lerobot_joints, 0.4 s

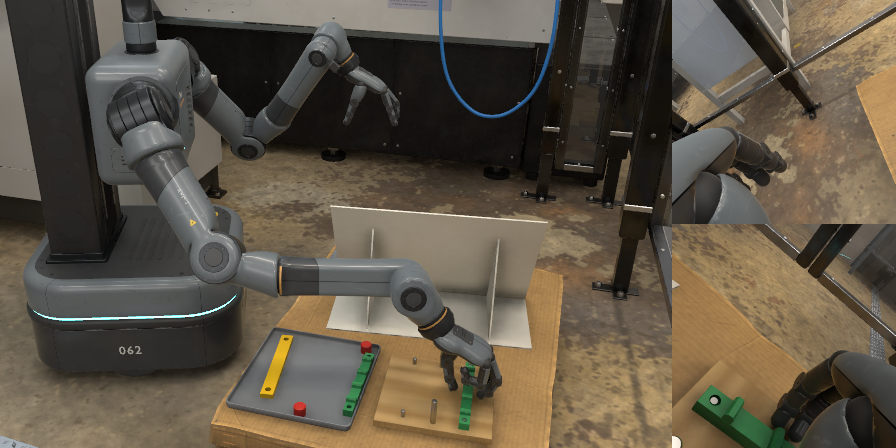R joints 24 31 -1 65 21 -53 15, 660 -486 182, 3 0 -100, 95 -30 3, 33, tips 17 21 123, 26 70 124, 6 71 125, -13 40 64. L joints 28 22 -7 124 18 -111 25, 553 222 457, 0 0 -100, -100 0 0, 96, tips 17 13 122, 29 -106 123, 6 -107 125, -18 -107 121. Torso joints 56. Base. Camera 346 -1506 1000, 6 90 -43, 100 -7 1
{"right_j1.pos": 23.5, "right_j2.pos": 31.3, "right_j3.pos": -0.8, "right_j4.pos": 64.6, "right_j5.pos": 21.4, "right_j6.pos": -52.6, "right_j7.pos": 15.0, "right_grip.pos": 35, "right_thumb_x.pos": 17.0, "right_thumb_y.pos": 20.6, "right_thumb_z.pos": 123.1, "right_index_x.pos": 25.7, "right_index_y.pos": 70.4, "right_index_z.pos": 124.4, "right_middle_x.pos": 5.6, "right_middle_y.pos": 70.5, "right_middle_z.pos": 124.6, "right_ring_x.pos": -13.2, "right_ring_y.pos": 40.1, "right_ring_z.pos": 64.1, "left_j1.pos": 28.4, "left_j2.pos": 21.9, "left_j3.pos": -6.7, "left_j4.pos": 123.8, "left_j5.pos": 18.2, "left_j6.pos": -110.7, "left_j7.pos": 24.9, "left_grip.pos": 100, "left_thumb_x.pos": 16.9, "left_thumb_y.pos": 12.7, "left_thumb_z.pos": 122.0, "left_index_x.pos": 29.1, "left_index_y.pos": -106.0, "left_index_z.pos": 123.5, "left_middle_x.pos": 5.6, "left_middle_y.pos": -106.9, "left_middle_z.pos": 124.6, "left_ring_x.pos": -18.0, "left_ring_y.pos": -107.0, "left_ring_z.pos": 121.0, "t1.pos": 56.4, "forward.pos": 0.0, "left.pos": 0.0, "turn_left.pos": 0.0}

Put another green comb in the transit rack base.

{"right_j1.pos": 14.5, "right_j2.pos": 30.9, "right_j3.pos": 2.0, "right_j4.pos": 84.0, "right_j5.pos": 17.9, "right_j6.pos": -60.0, "right_j7.pos": 19.3, "right_grip.pos": 19, "right_thumb_x.pos": 16.9, "right_thumb_y.pos": 28.3, "right_thumb_z.pos": 123.2, "right_index_x.pos": 25.3, "right_index_y.pos": 62.9, "right_index_z.pos": 124.5, "right_middle_x.pos": 5.6, "right_middle_y.pos": 61.6, "right_middle_z.pos": 124.5, "right_ring_x.pos": -13.3, "right_ring_y.pos": 40.0, "right_ring_z.pos": 66.3, "left_j1.pos": 28.4, "left_j2.pos": 21.9, "left_j3.pos": -6.7, "left_j4.pos": 123.8, "left_j5.pos": 18.2, "left_j6.pos": -110.7, "left_j7.pos": 24.9, "left_grip.pos": 100, "left_thumb_x.pos": 16.8, "left_thumb_y.pos": 12.6, "left_thumb_z.pos": 122.0, "left_index_x.pos": 29.1, "left_index_y.pos": -106.0, "left_index_z.pos": 123.5, "left_middle_x.pos": 5.6, "left_middle_y.pos": -106.9, "left_middle_z.pos": 124.6, "left_ring_x.pos": -18.0, "left_ring_y.pos": -107.0, "left_ring_z.pos": 121.0, "t1.pos": 56.3, "forward.pos": 0.2, "left.pos": 0.0, "turn_left.pos": 0.0}
